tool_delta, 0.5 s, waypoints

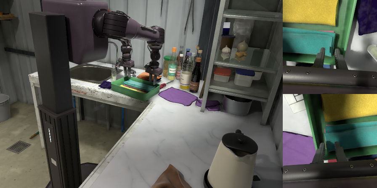R 109 586 1483, -2 100 8, -82 -6 57, 24. L -80 586 1613, 7 100 1, -82 5 57, 24. Camera 676, 2 42 91, 100 -5 0

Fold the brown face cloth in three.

R517504464502501500500 L516497465498500499500
